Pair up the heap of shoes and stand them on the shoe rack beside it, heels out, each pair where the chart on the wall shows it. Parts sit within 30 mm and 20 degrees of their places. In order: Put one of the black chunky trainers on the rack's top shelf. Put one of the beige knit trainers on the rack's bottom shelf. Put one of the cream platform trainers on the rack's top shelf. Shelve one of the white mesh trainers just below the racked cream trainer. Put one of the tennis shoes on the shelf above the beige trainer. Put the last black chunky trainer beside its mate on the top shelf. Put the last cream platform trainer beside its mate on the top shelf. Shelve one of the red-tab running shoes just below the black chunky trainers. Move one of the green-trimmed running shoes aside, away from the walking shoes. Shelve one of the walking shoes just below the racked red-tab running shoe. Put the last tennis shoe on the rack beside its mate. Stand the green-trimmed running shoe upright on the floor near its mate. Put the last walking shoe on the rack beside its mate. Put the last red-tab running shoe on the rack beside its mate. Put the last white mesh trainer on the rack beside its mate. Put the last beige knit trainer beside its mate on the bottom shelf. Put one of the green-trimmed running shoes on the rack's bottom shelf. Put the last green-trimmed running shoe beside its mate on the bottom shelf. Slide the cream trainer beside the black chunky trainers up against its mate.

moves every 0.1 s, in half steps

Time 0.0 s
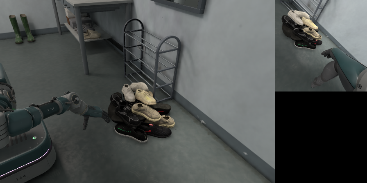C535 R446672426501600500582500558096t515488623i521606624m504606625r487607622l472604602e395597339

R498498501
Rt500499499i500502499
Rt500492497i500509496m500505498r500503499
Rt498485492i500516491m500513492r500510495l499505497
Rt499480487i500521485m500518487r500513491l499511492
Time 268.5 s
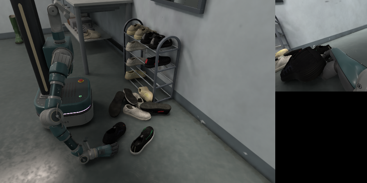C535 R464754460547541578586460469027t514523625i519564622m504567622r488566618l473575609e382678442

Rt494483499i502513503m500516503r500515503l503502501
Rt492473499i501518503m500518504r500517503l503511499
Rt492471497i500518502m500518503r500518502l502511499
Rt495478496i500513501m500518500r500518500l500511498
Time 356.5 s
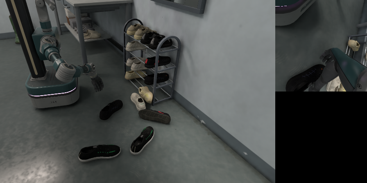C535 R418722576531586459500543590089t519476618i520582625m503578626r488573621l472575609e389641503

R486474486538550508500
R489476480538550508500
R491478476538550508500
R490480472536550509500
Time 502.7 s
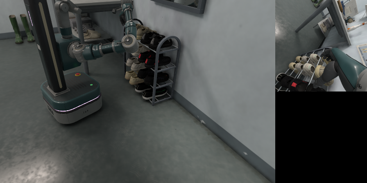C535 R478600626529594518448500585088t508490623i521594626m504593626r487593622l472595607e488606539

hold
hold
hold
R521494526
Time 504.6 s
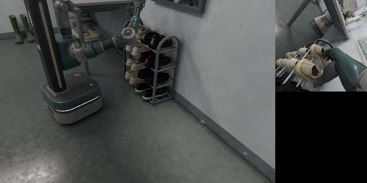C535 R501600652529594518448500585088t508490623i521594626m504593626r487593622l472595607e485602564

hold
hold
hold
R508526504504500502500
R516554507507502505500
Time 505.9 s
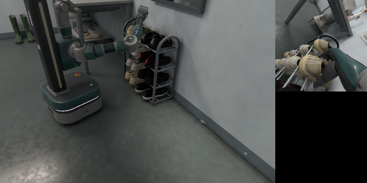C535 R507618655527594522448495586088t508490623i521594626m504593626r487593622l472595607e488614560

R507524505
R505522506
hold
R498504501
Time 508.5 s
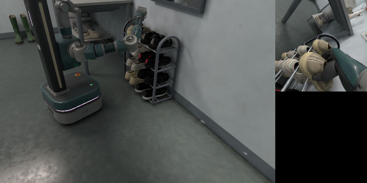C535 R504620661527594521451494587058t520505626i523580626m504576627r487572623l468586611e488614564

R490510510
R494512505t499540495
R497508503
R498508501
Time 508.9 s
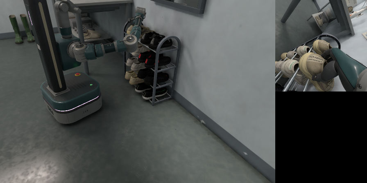C535 R504621662528594521452495588058t519505626i523580626m504576627r487572623l468586611e487615564

hold
hold
Rt496513501i500507500m500508500r500508500l504506498
Rt493492499i501515499m500515500r500517501
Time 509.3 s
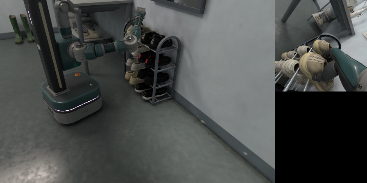C535 R503621662528594520452495588059t518505626i523581626m504578627r487574623l469587610e487615564

R498506501503500500500t494496499i501518498m500516500r501519500
R498502501t496494499m500513499r501517499
R499500498t498492498i499498500m500502499r500505498
Rt498492499i498492501m500496499r500498499
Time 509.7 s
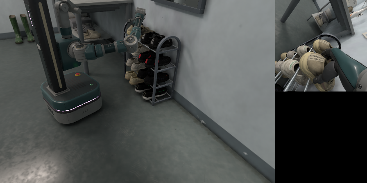C535 R504622662528594521452494588082t512497625i523595625m504594627r488594622l472591608e488615564

R498500501t498493499m500495499r500495499
R498498501r500497500
Rt499498500i499499500
hold
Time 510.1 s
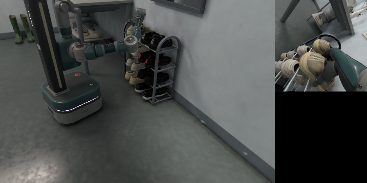C535 R504622662528594522452494587083t510492624i521590626m504590626r488590622l472591608e488616564

hold
R491474495t505500501i500512500m500512500r500511500l500509496
R483448488t505498500i500514499m500515500l501509496e496468498
R477428485r500511499l500508496
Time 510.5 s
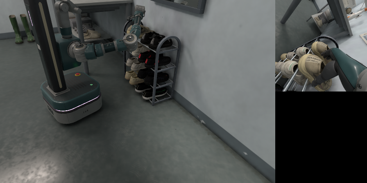C535 R502616661528594522452494587096t514491624i521602626m504602626r488600622l473599605e487613564

R475426482l500505497
R464430478i500503499r500503500
R450438471
R441452465
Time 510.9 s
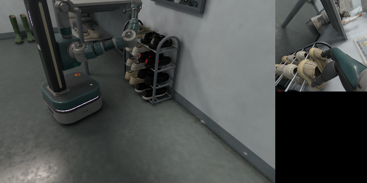C535 R493602656528594522452494587096t515490624i521602626m504604626r488605622l473600604e486605562

R435464465
R437470466e500484474
R444476468e500484477
R464484481
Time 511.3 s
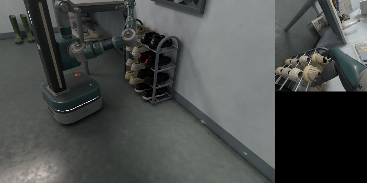C535 R481596649528593522452494587096t515490624i521602626m504604626r488605622l473600604e486602557

hold
hold
hold
hold
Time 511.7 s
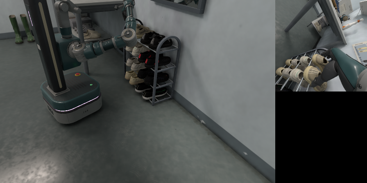C535 R481596649528594521452494587096t515490624i521602626m504604626r488605622l473600604e486602557

hold
hold
hold
hold
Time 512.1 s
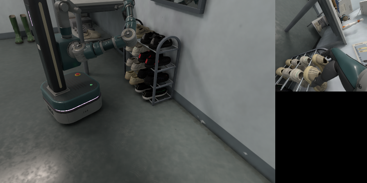C535 R481596649528594521452494587096t515490624i521602626m504604626r488605622l473600604e486602557

hold
hold
hold
hold
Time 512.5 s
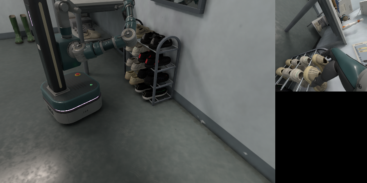C535 R481596649528594521452494587096t515490624i521602626m504604626r488605622l473600604e486602557

done
